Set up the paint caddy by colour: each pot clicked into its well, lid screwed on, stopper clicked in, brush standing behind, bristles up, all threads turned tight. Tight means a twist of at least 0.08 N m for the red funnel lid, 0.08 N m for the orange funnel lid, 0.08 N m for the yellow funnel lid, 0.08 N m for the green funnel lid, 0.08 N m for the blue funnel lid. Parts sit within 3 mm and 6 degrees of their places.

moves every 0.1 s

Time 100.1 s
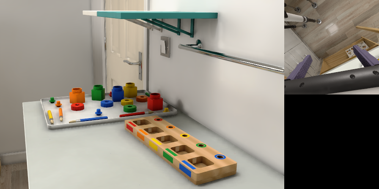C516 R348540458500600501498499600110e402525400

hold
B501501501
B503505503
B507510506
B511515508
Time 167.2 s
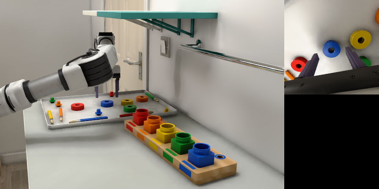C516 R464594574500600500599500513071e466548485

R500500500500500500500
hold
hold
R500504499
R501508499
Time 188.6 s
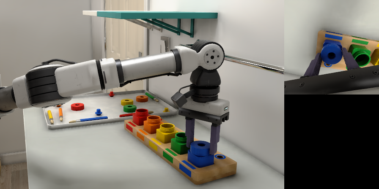C516 R538589433500600501427500569053e449547425

R500502499500536500508
R500502500500521500500
hold
hold
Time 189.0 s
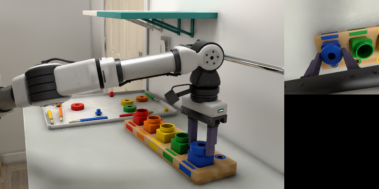C516 R538589433500600501447500585052e449547425

hold
hold
hold
R500501500500500500512
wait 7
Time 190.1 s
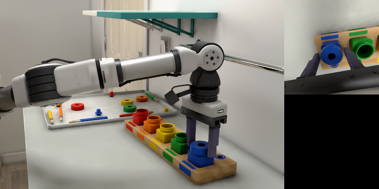C516 R538590433500600501447500585064e449547425

R500494500
R500489500
R500485500
R500485500
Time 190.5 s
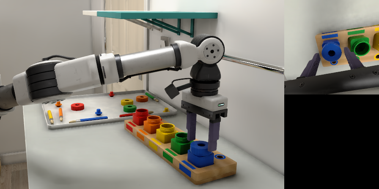C516 R538585433500600501447499585064e449545426

R498490503500497500500
R492496508500493500500
R481499518500483500500
R471500528500473500500
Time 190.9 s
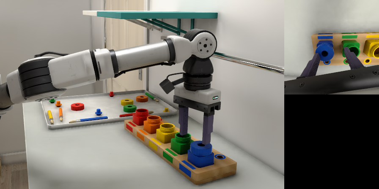C516 R532583438500600500433500574064e446543424

R463500537500464500500
R458501542500459500503
R456501545501457501500
R456501546501457501504
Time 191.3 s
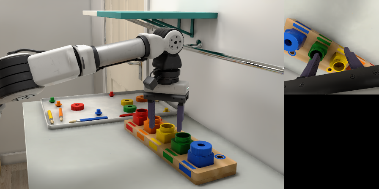C516 R515583455501600500403501524068e436540415

R458502547501457501500
R459502548501457501500
R461502550501456501500
R463502551500456501500
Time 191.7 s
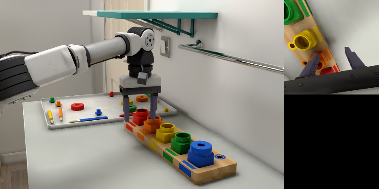C516 R498583475501600500407501462068e434541412

R467503553500457501500e517509510
R470503555501457501500e523511515
R475503557501457501500
R479502558501457500500
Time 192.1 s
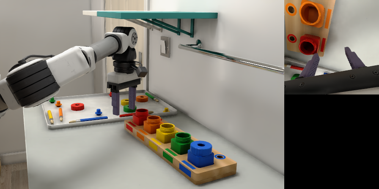C516 R486584498500600500448500415068e443544419

R484503559501457500500
R489503559501458500500
R495502560500458500500
R500501561500457500500
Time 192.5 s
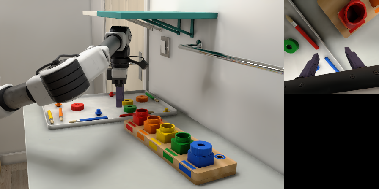C516 R482585524500600500508500400068e456547436

R505501561501457500500
R510501560501458500500
R514502557501460500500
R516505551501463499500
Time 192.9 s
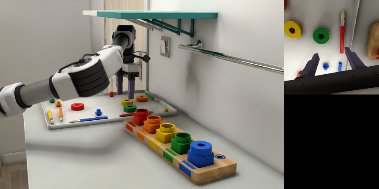C516 R486586549499600500563500423068e466550461

R513512537501473499500
R509517522500483499500
R505517510500492499500
R502514503
